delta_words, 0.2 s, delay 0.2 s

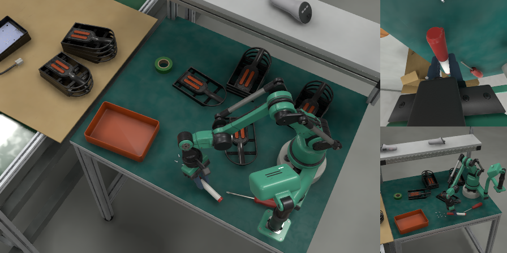R 71 1270 557, 31 91 -28, 69 -1 73, 15. Camera 2063, 2 86 51, 100 -3 0

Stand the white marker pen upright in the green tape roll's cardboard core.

R left 26 up 18 away 93 tipaway 13 cw 2 tipleft 11 close 15
